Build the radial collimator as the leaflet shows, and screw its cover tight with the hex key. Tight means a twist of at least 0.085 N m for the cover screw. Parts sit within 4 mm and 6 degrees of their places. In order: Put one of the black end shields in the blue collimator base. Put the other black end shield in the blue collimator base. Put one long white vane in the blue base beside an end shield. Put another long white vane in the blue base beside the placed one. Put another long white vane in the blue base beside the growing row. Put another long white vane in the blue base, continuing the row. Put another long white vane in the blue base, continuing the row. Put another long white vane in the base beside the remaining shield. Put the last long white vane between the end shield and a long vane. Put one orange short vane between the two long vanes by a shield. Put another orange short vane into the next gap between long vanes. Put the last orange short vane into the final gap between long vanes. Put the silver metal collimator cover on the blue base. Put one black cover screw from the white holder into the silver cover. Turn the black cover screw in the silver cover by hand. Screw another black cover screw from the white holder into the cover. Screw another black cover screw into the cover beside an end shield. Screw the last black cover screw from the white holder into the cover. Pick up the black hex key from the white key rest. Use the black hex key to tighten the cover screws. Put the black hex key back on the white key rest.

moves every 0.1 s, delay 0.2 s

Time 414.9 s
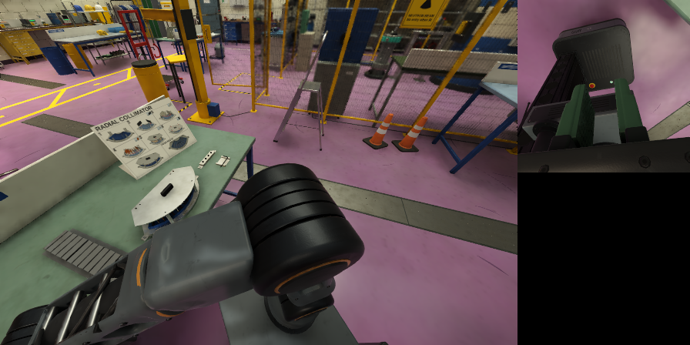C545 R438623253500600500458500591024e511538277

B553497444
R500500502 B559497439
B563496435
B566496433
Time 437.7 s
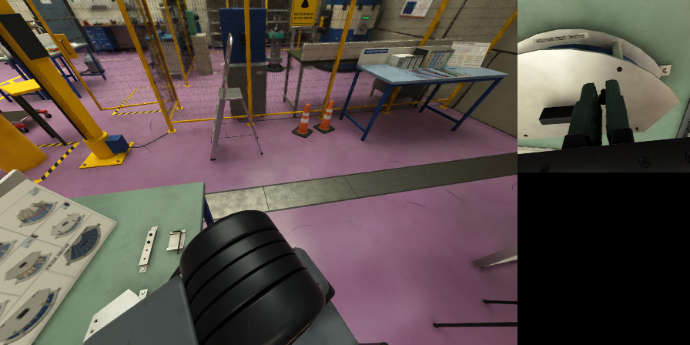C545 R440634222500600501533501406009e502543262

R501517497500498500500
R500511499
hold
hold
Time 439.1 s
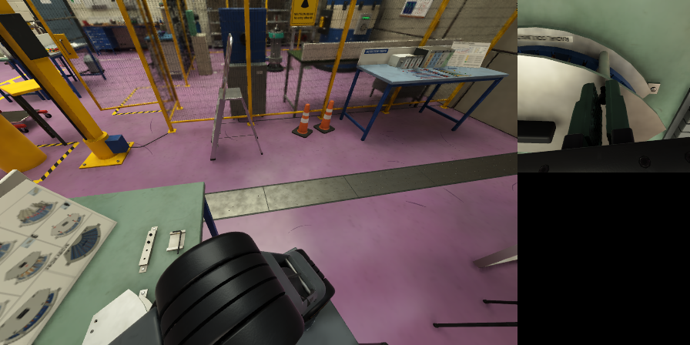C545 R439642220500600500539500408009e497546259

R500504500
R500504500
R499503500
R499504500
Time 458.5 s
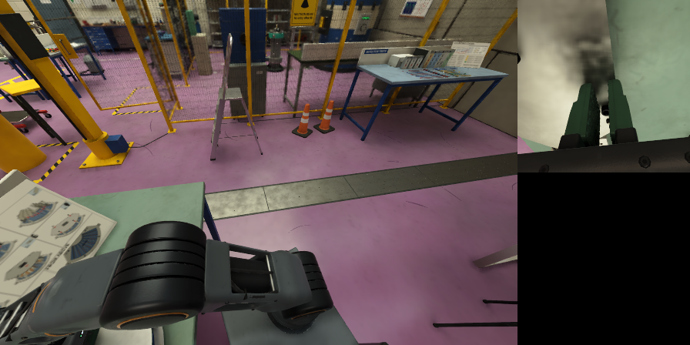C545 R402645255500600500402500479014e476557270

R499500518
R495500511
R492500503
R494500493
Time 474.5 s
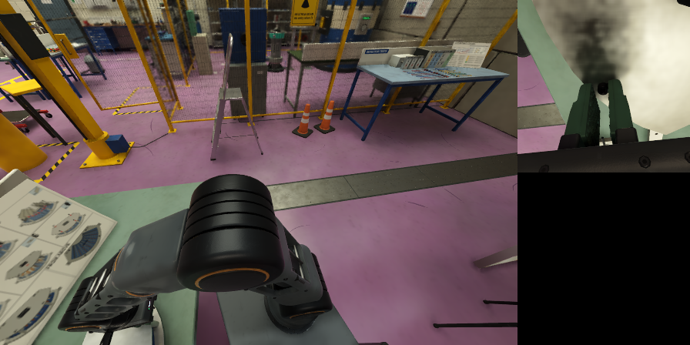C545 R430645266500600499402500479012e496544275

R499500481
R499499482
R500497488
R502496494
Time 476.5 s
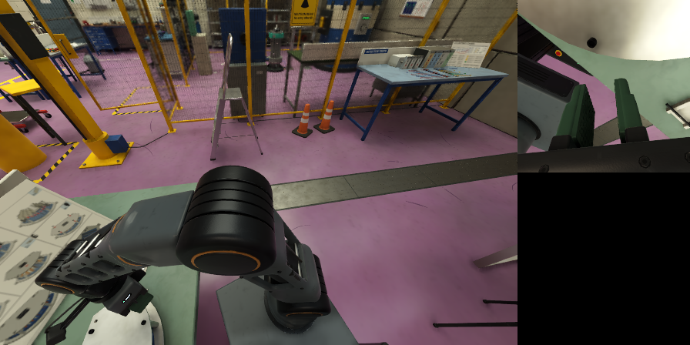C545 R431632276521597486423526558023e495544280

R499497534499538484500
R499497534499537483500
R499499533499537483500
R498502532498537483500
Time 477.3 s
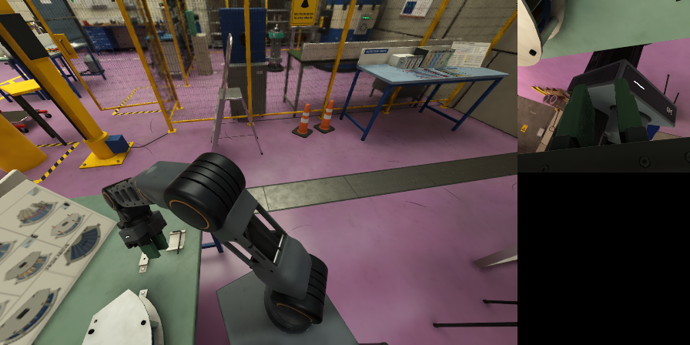C545 R430632304535578448535541584023e481555300

R498516527496533476500
R498517526496533476500
R497518525495532476500
R497519523495531477500
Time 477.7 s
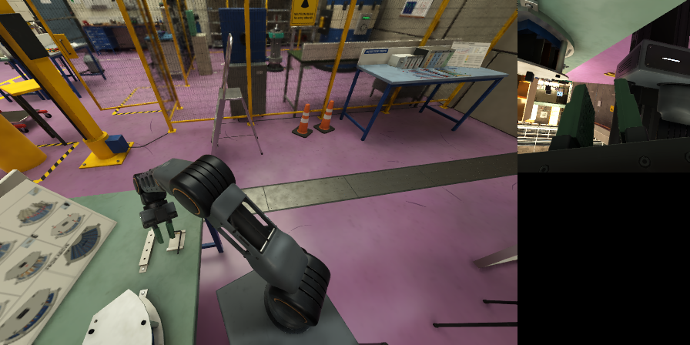C545 R428639316529561427582524553023e476567313

R497521518496524483500
R498523512498515489500
R499525507499507495500
R500523504
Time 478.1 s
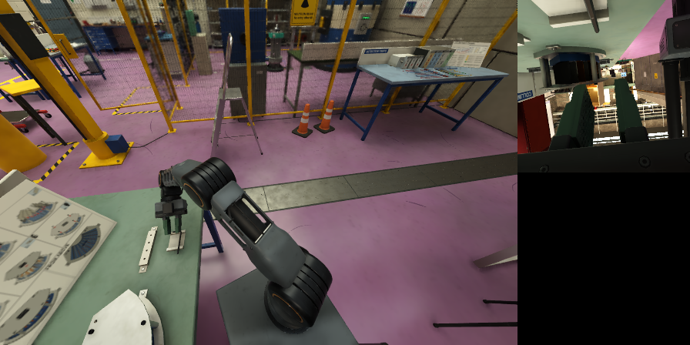C545 R427648324516550415598501519023e474577322

R501514501
R500505500501500500500
hold
hold
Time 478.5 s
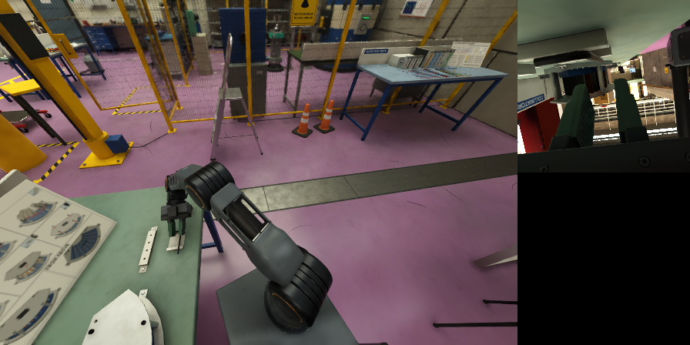C545 R427655325515550415598500517023e473581324

R500508499500499500490
R499517499
R499518499
R500513500
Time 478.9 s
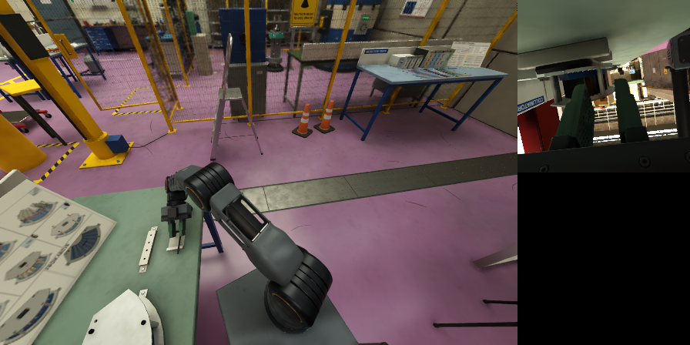C545 R427658325516550415598500518022e472583324

R500507500
hold
hold
R500500500500500500486
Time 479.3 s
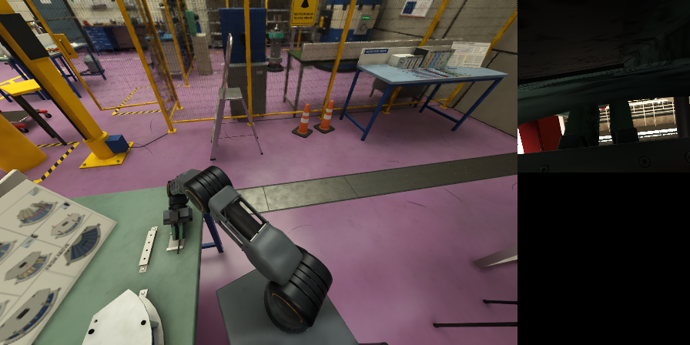C545 R427662325516550415598500518013e471586325

R500500500
hold
hold
hold
hold
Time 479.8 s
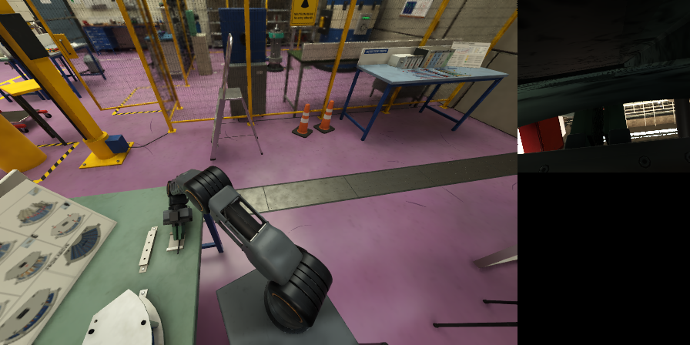C545 R427662325516550415598500518005e471586325

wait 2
R500488499
R498477499502500499500
R494476499511499496500
R491481499520497491500
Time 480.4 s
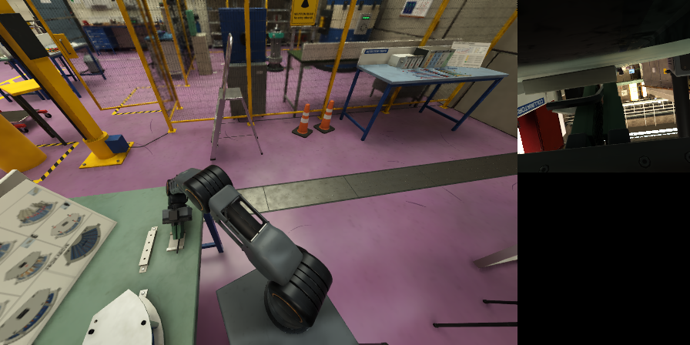C545 R426657324516551416598499518005e472582324

R488484497526496488500
R486486497530496487500
R485487498531496487500
R484487498532496488500
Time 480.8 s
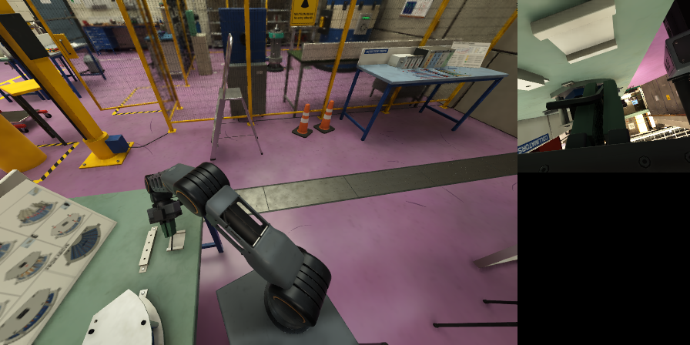C545 R421650323530574440595476518005e471574314

R483491498532497494500
R482495498533497501500
R481498498533497505500
R480499497532496507500
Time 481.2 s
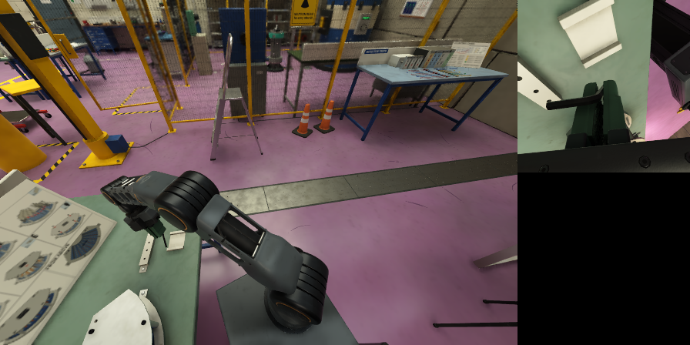C545 R414646323539590483592461506005e468570303

R478500497530495512500
R477499497528494517500
R477499496525493520500
R479501496522493520500
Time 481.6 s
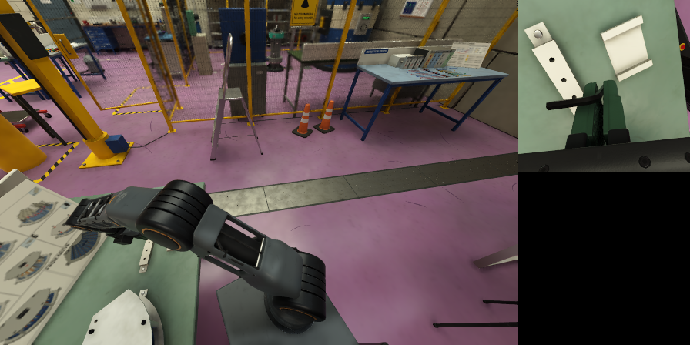C545 R405646322523593528597477498005e469564292

R485507496515495514500
R492511497507497507500
R498509500502498503500
hold
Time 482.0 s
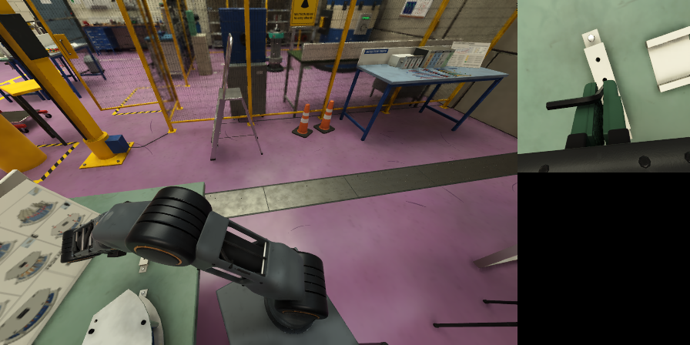C545 R398648320500587550600498502005e470562286

R501500500500500500500
hold
R500501500
R501502500
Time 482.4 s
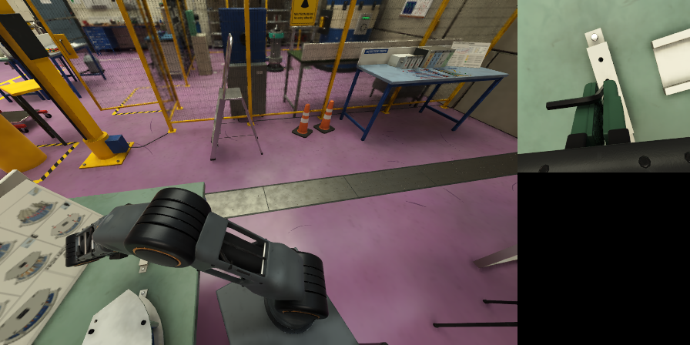C545 R398649320499586550600499503005e470562286

R501504501
R501505501
R501505500
R500505500
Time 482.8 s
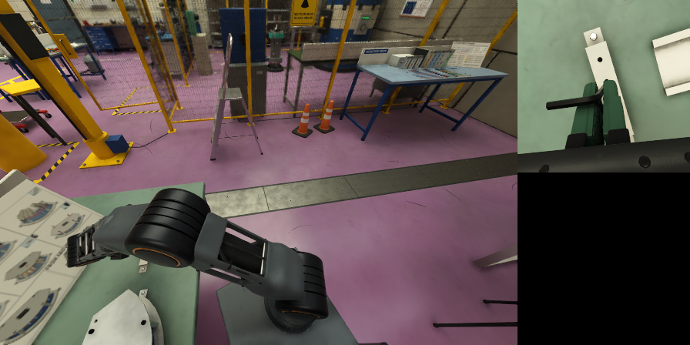C545 R398650320499586550600499503005e470563286

R500506500
R500507499499500500500
R500505499
R500505499
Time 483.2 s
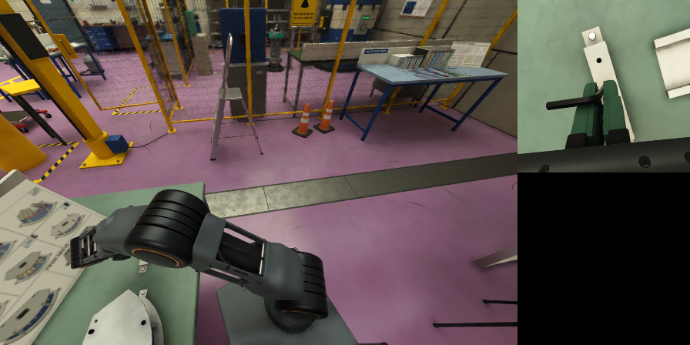C545 R398653320499586551600499503005e469564286

R500505499
R501503499
hold
R500500500500500500500
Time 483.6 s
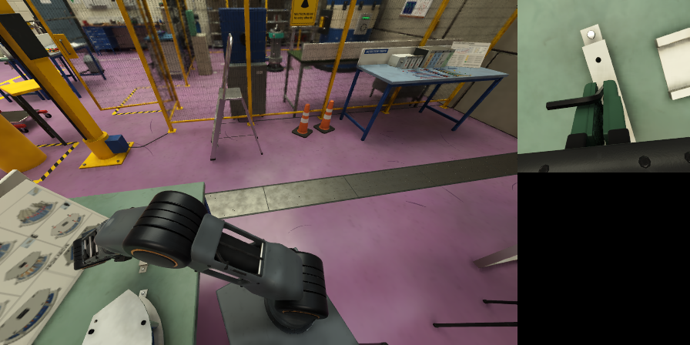C545 R398654320499586551600500503005e468564287

hold
hold
R500500500499500500500
hold
hold
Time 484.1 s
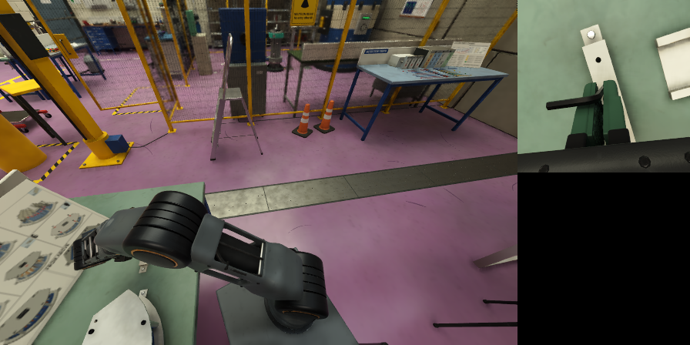C545 R398654320499586551600499503005e468564287

R500500499500500500510
R500500499499500500508
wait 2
R500500499500500500520
R501499500499495500500
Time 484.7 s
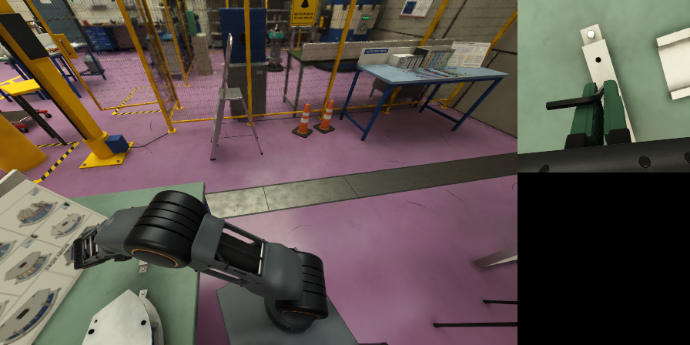C545 R398654320499587550600499503013e468564287

R501499501498487499500
R501499502497478499500
R502499502497472498500
R503499501496469498500
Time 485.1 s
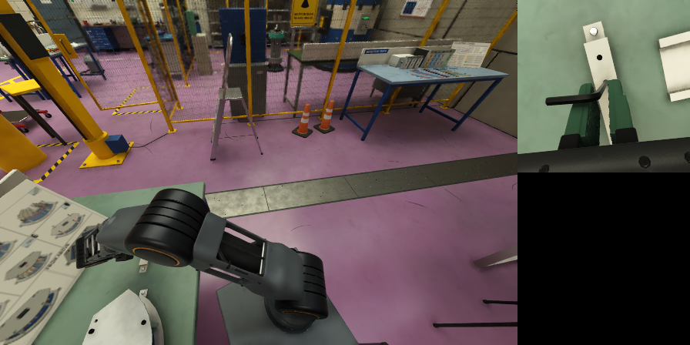C545 R398654320494588548599499516021e471561287

R502499501496468498500
R501498501496468498500
R501498500496468498500
R501499501495469494500
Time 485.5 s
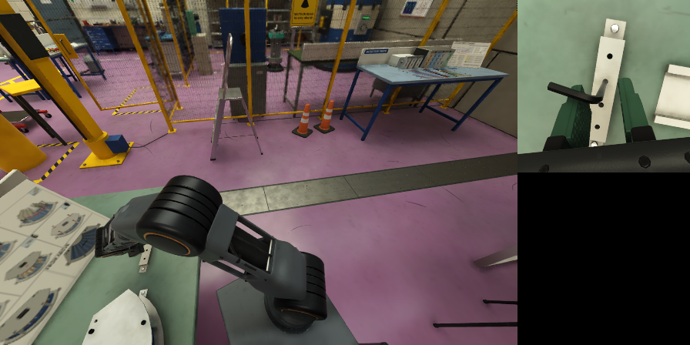C545 R399654321476591535581498559030e477556290

R500499502495471489500
R498499502494472485500
R498499502494473483500
R497499502494474481500
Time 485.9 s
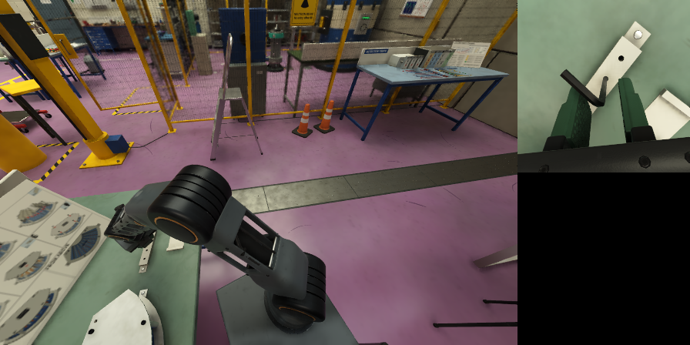C545 R399653321476596516547497588030e477557294

R497499502495474481487
R497499502496478484500
R498499502497485489500
R499499501498491494500
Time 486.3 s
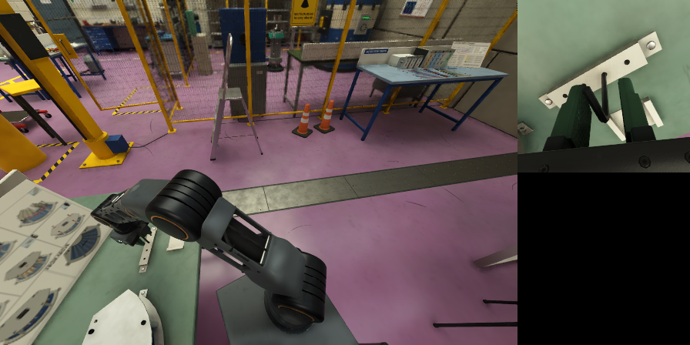C545 R398653322499600503509498600030e470566298

hold
hold
hold
hold
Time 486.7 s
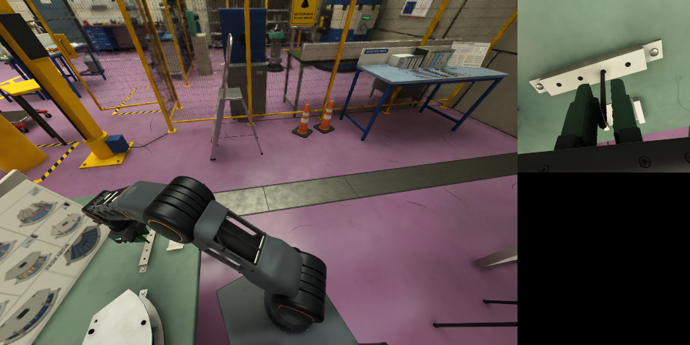C545 R397652322507600500497500600017e468568298

R500500500
R500500500500500499483
hold
hold
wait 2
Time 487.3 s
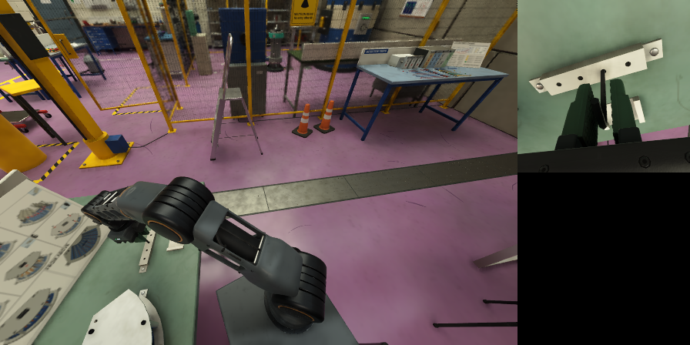C545 R397652322507600500497500600007e468569298

hold
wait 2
R499489500
R498478499
R499473498500496501500
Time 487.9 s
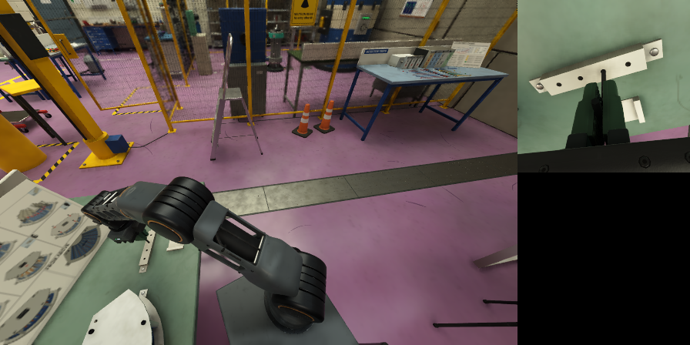C545 R397652322508600500497500600004e468568298

R502474496499489501500
R505473492499475500500
R507472488499462500500
R509470485498454500500
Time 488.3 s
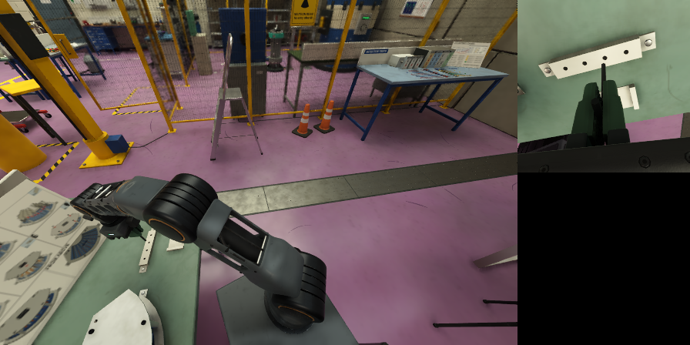C545 R398641321506600500485501599004e472563296

R511469483497451500500
R512471481497449500500
R513476478498449500500
R517481472498449500500
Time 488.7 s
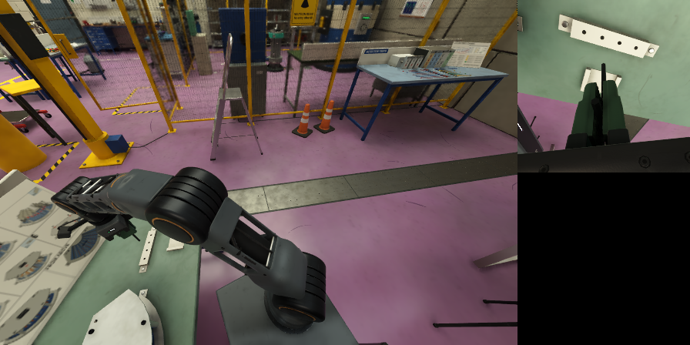C545 R402628314505600501425503566004e479555292

R521486465498449500500
R523492460498449500500
R525497457499450500500
R525499456499450501500
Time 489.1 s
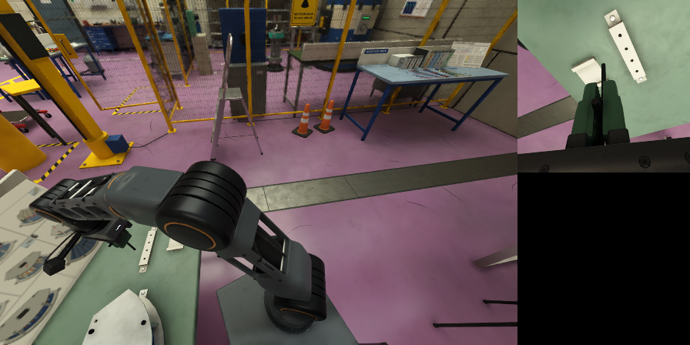C545 R410620301503600501400503495004e490547285

R526500456499450500500
R526500456499451500500
R525500456499452500500
R523500460499455500500
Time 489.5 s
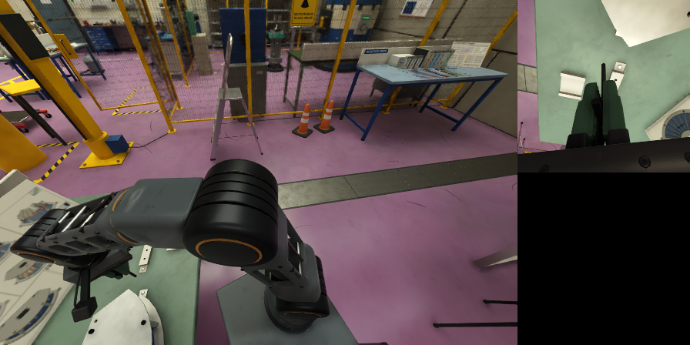C545 R421620282501600502431502428004e502541279

R520501465499460500500
R514506476499472500500
R508511486499484500500
R503515494499493500500
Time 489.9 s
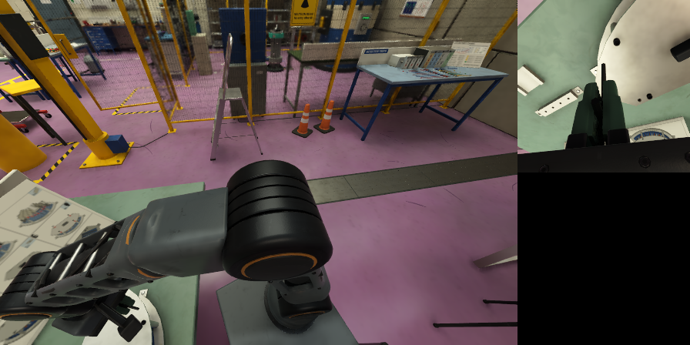C545 R431621265500600501488501401004e509539276

R501516498
R500510500
R500504500
R500500500500500500500
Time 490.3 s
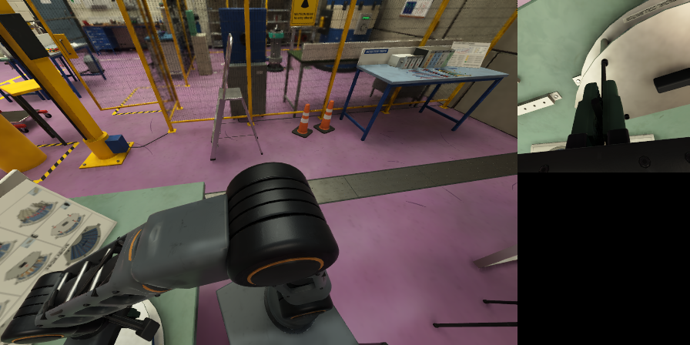C545 R432627263500600500497500400004e507539276

hold
R499500500
R497502500
R494503500
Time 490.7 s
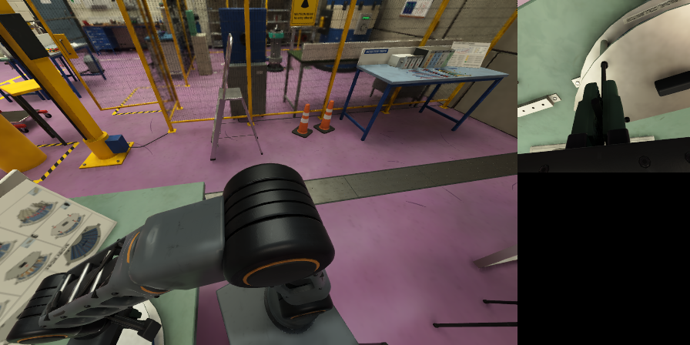C545 R432627263500600500497500400004e507540276

R495504500
R498504500
R500503500
R500503500
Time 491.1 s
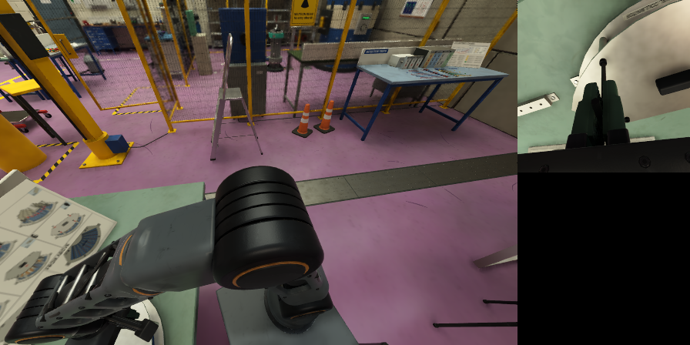C545 R430629263500600500497500400004e505540275

hold
hold
R499502500500514500500
R499502500500528500500
R500502500500534501500
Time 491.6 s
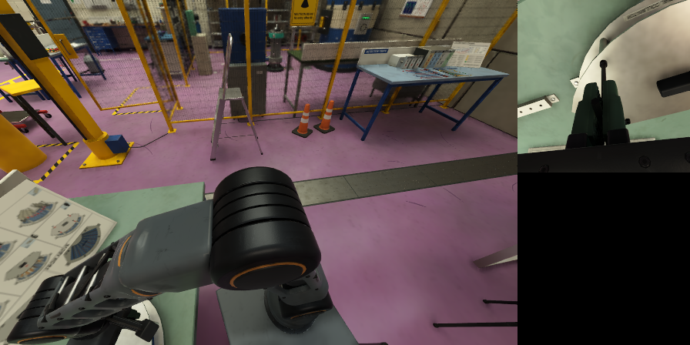C545 R430629263500600500495500400004e504540275

R500502501499534501500
R500502501499534501500
R499502500500534500500
R500502500500534500500
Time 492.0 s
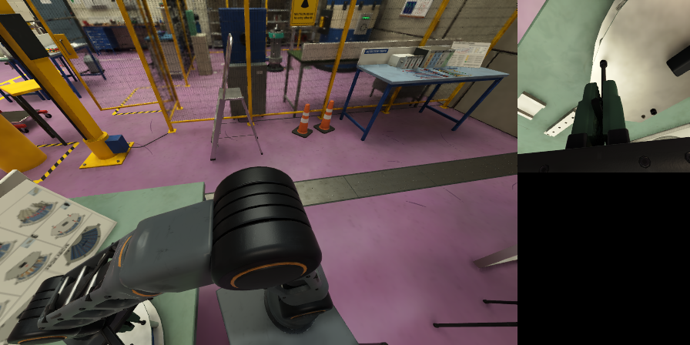C545 R430629263500600500448500415004e504540275

R500501500500534500500
R500499500500534501500
R500499500500532500500
R500500500500493500500
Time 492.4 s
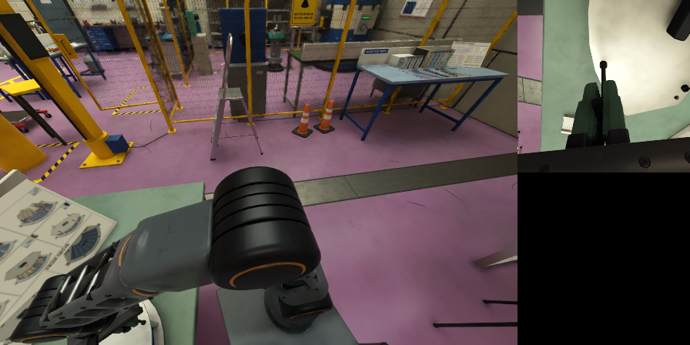C545 R431630263500600500413500451004e504540275

hold
hold
hold
hold
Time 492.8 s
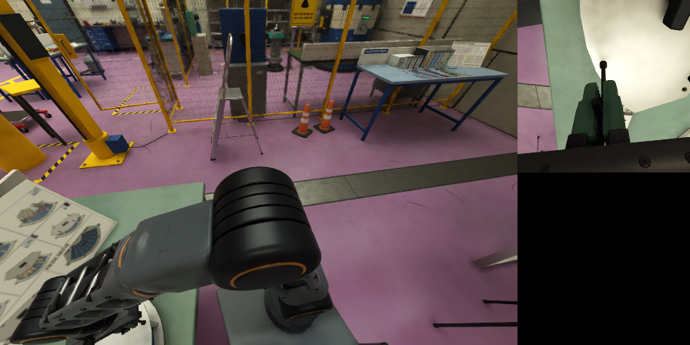C545 R431630263500600501413500451004e504540275

R500497500
R500495500
R500493500
R500491500500499500500
R500487500500495500500
R499481499500489500500
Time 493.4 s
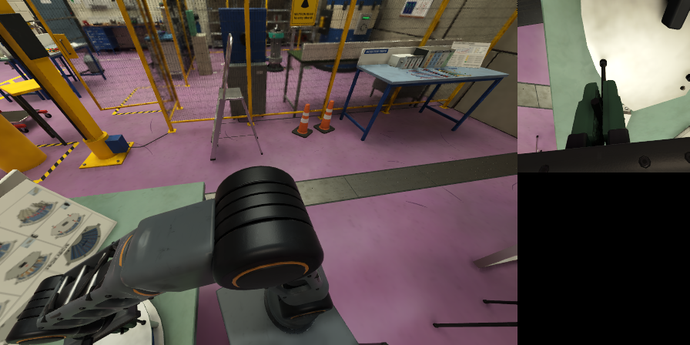C545 R431628263500600501413500451004e505540275

R496482490500483500500
R491488478500478499500
R485495465500472499500
R481498457500468500500
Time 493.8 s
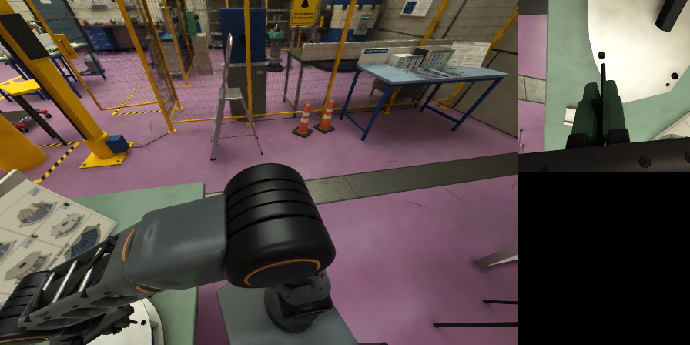C545 R429621260500600500424500435004e506540274

R480500453500466500500
R479501452499466500500
R479501452499466500500
R480500453500466500500
